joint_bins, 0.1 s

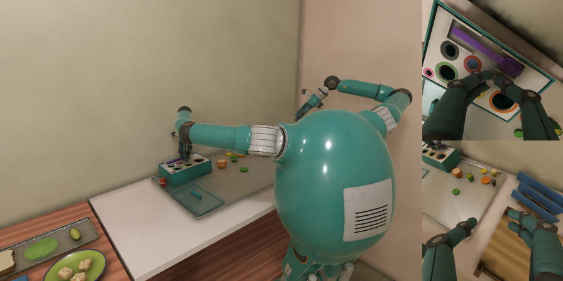R joints 68 82 -41 117 -82 62 -86, 476 -192 256, 41 49 -77, 76 -65 0, 53, tips 0 -36 145, 12 34 147, -12 35 147. L joints 76 60 -59 57 -98 96 -29, 560 420 98, -6 7 -100, 74 -66 -9, 3, tips 0 11 145, 12 -8 146, -12 -11 147. Torso joints 485. Base. Camera -783 638 689, 90 -24 -35, -28 -96 -6

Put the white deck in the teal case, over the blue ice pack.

128 128 128 128 128 128 128 108 128 128 128 128 128 128 128 128 128 126 129 128 130 128 126 129 0 128 128 128 128 128 128 128 128 128 128 128 128 128
